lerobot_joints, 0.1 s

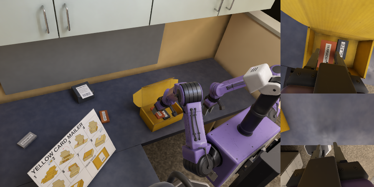R joints 135 62 32 136 -66 -77 84, 359 -239 71, 0 0 -100, 1 -100 0, 40. L joints 143 -9 24 107 -33 -25 60, 520 59 96, 34 -3 -94, -9 -100 0, 51. Torso joints 655. Base. Camera -123 793 1188, 53 -47 -71, -57 -81 11
{"right_j1.pos": 135.1, "right_j2.pos": 62.2, "right_j3.pos": 32.4, "right_j4.pos": 135.6, "right_j5.pos": -65.5, "right_j6.pos": -77.3, "right_j7.pos": 84.1, "right_grip.pos": 43, "left_j1.pos": 143.3, "left_j2.pos": -9.3, "left_j3.pos": 24.3, "left_j4.pos": 106.6, "left_j5.pos": -33.3, "left_j6.pos": -25.1, "left_j7.pos": 60.2, "left_grip.pos": 55, "t1.pos": 655.3, "forward.pos": 0.0, "left.pos": 0.0, "turn_left.pos": 0.0}

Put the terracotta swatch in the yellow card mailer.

{"right_j1.pos": 135.2, "right_j2.pos": 62.3, "right_j3.pos": 32.4, "right_j4.pos": 135.7, "right_j5.pos": -65.4, "right_j6.pos": -77.4, "right_j7.pos": 84.2, "right_grip.pos": 43, "left_j1.pos": 137.3, "left_j2.pos": -15.2, "left_j3.pos": 20.4, "left_j4.pos": 104.3, "left_j5.pos": -35.9, "left_j6.pos": -17.6, "left_j7.pos": 61.4, "left_grip.pos": 45, "t1.pos": 655.2, "forward.pos": -0.1, "left.pos": 0.0, "turn_left.pos": 0.0}
